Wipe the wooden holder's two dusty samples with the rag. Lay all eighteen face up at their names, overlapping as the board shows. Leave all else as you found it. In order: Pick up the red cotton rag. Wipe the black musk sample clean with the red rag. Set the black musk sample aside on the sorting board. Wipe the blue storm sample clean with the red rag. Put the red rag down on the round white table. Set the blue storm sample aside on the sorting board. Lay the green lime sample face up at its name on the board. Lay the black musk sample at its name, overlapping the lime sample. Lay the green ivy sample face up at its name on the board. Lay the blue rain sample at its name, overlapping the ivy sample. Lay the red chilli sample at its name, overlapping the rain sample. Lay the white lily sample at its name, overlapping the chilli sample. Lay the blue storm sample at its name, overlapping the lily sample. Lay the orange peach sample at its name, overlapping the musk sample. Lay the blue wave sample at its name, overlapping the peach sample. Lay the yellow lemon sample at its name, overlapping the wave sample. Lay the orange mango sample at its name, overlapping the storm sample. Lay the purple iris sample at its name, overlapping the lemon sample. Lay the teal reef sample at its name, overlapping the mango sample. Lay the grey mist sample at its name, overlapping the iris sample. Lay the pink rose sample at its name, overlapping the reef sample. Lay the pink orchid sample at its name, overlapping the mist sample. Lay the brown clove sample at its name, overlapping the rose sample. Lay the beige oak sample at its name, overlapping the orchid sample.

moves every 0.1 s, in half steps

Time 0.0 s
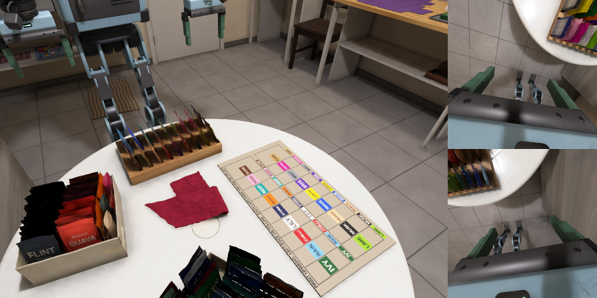C541 R387582420500600499416500445110e317540449 L486584478500600500416500446110e500537554

hold
hold
B501502499
B501504497
B502505495
B502507494
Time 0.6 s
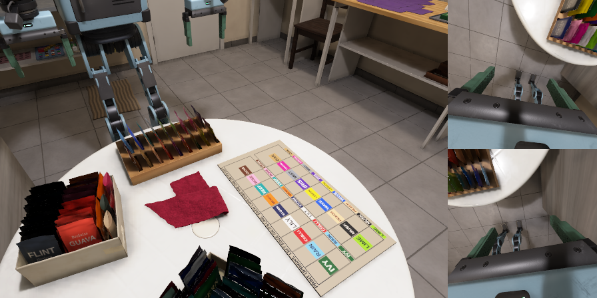C541 R388582420500600499416500446110e317540450 L487584477500600500415500447110e501537553

B503509493
B504511492
B505512491
B505513490
B505515488
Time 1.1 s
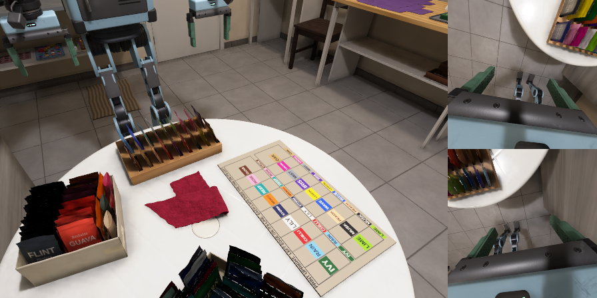C541 R390582421500600499414500449110e320540453 L491584475500600500414500450110e507537551

B506517486
B507519485
B507520484
B508522483
B508523482
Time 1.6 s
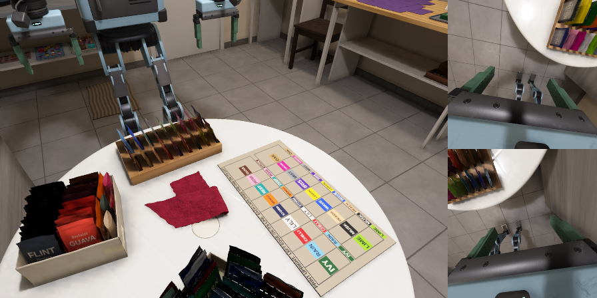C541 R392582423500600499411500455110e324540459 L496584471500600500411500455110e517537545

B509524481
B509526480
B510527479
B511528478
B511529477
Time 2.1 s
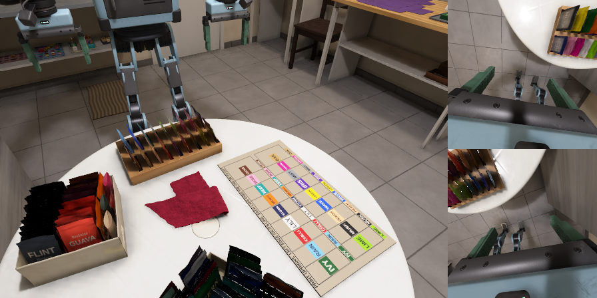C541 R396582426500600499408500462110e331540467 L504584465500600500407500462110e530537538

B511531476
B512532475
B512533474
B512534473
B513534473
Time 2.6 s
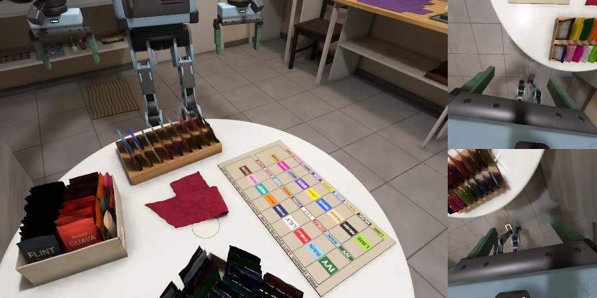C541 R401582428500600499404500471110e340540475 L512584456500600500404500472110e545537526

B514535472
B514536471
B513537471
B514538471
B514538470
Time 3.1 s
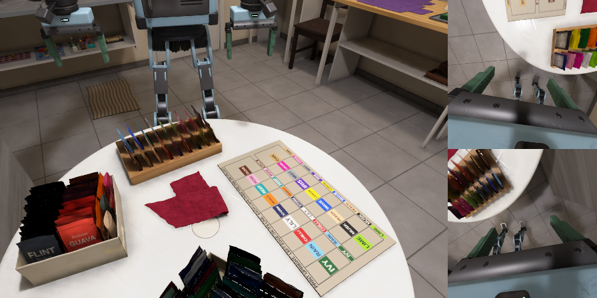C541 R407582431500600499402500482110e352540484 L521584446500600499402500483110e561537512

B515538469
B515539469
B515540469
B515540469
B515539469
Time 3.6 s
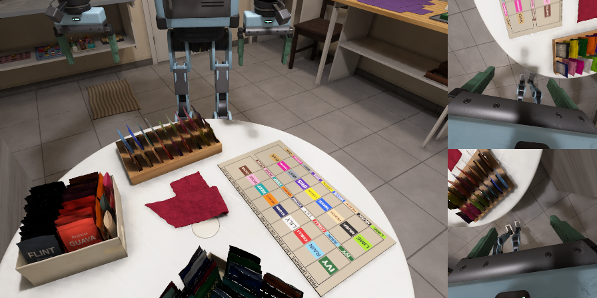C541 R413582432500600499400500493110e365540492 L528584435500600500400500493110e576537494

B515539468
B515540468
B515540469
B515540469
B515540469
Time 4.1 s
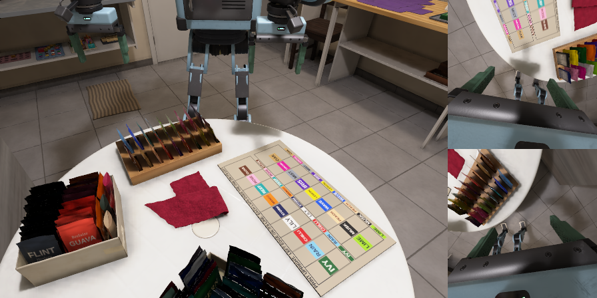C541 R420582433500600499400500505110e380540498 L534584422500600500400500505110e590537475

B515539469
B514539469
B514539469
B515538469
B514537470
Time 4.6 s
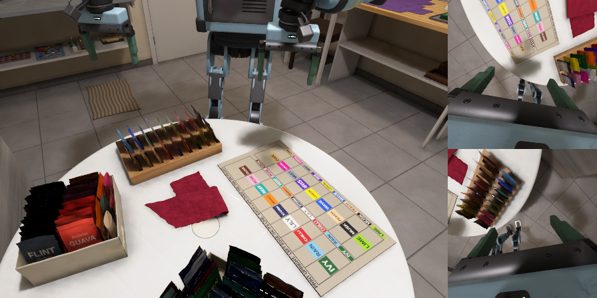C541 R427582433500600499402500518110e394540502 L539584407500600499402500519110e600537454

B514537471
B514537472
B513535473
B513534473
B513534473
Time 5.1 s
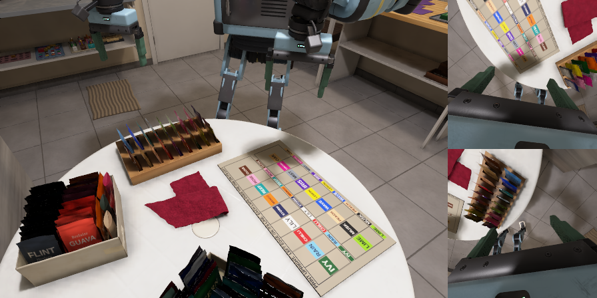C541 R433582432500600499404500528110e408540505 L542584395500600500404500528110e608537435

B512533474
B511532475
B511531475
B511530476
B511528478
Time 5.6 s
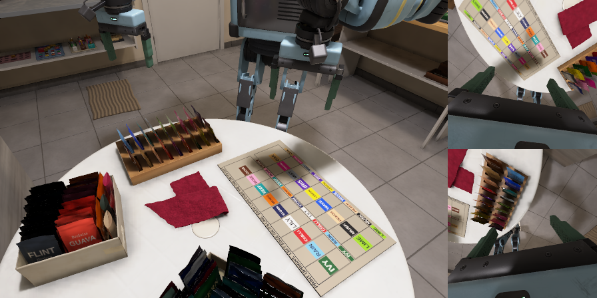C541 R438582431499600499407500537110e421540506 L543584384500600500407500537110e612537417

B510527479
B509526480
B509525480
B509523481
B508522483
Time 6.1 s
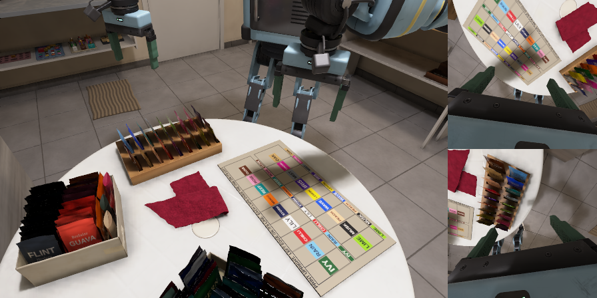C541 R443582429499600499411500545110e431540505 L543584374500600500411500545110e615537402

B507521484
B507519485
B506517486
B506515488
B505514489
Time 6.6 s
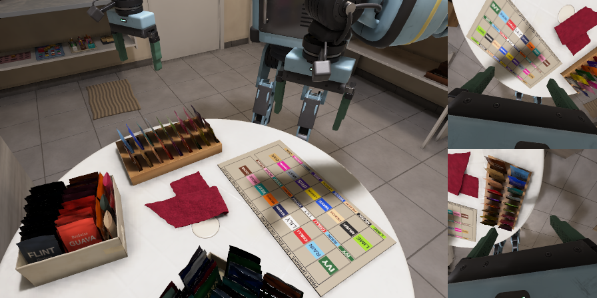C541 R445582428499600499413500549110e438540505 L542584367500600500413500550110e616537391

B504513490
B504511491
B504509493
B503508495
B502506496
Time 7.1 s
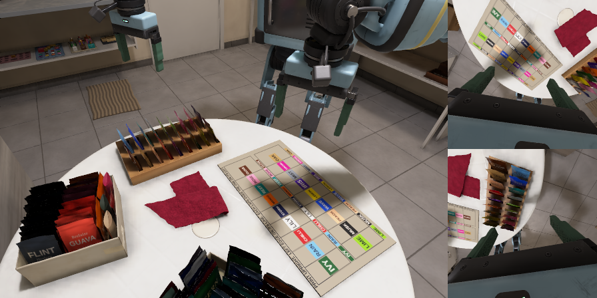C541 R447582427499600499414500552110e442540504 L542585364500600500415500552110e616537385

B501504497
B500502498
hold
hold
hold
hold
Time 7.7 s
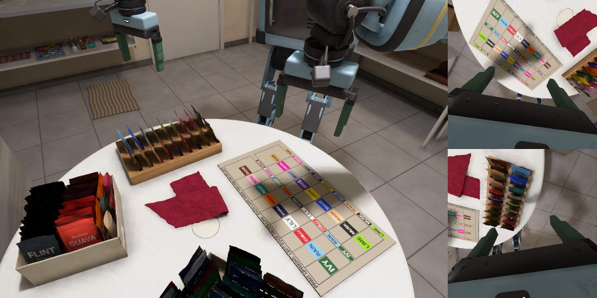C541 R447582428499600499415500552110e443540504 L542584364500600500415500552110e617537384

R500498500 L500498500
hold
R500498500e496504498 L500498500e502504494
R500498500e492510498 L500498500e501510490
Re490514497 Le501514488
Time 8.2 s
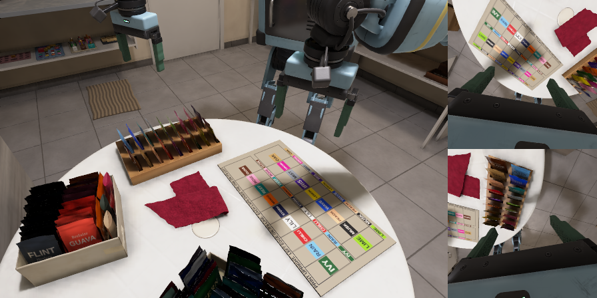C541 R447582428500600499415500552110e442541504 L542585364500600500415500552110e617538383

Re490514497 Le501512486
R500496500e488516495 L500496500e501516486
Re488520495 Le499522484
Re486524493 Le499524482
R500496498e485526491 Le499524482
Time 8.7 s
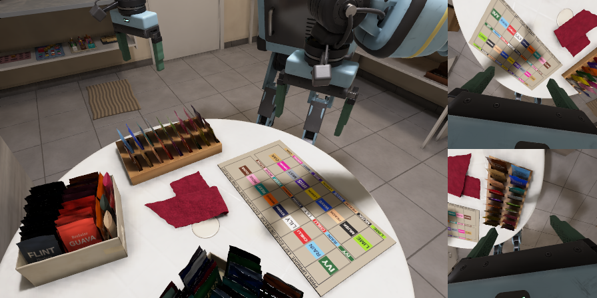C541 R447582428499600499415500552110e439546502 L542584364500600500415500552110e617544379

Re487528489 Le497528482
Re487528489 Le495528482
Re487532489 Le495530482
Re487532487 Le493532482
R500498500e489530485 Le491532485
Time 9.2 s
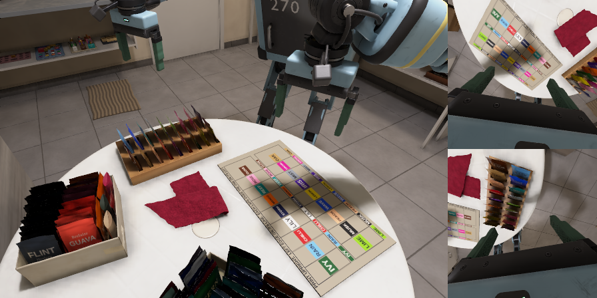C541 R447581428499600499415500552110e435555499 L542584364500600500415500552110e616552374

Re487524487 Le491530487
Re485512491 Le489528487
Re484504495 Le489526489
Re486500497 Le491520489
Re488500497 Le495512488
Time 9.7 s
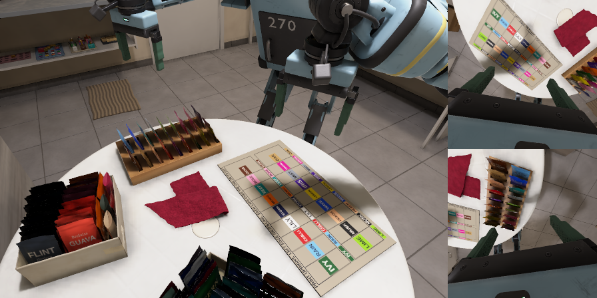C541 R447581428499600499415500552110e432558497 L542584364500600499415500552110e613559370

Re490502497 L500500498e499506488
Re492502496 Le499504488
Re492504496 Le499504490
Re494504496 L500500500e500504492
R500502500e496504498 Le500504492
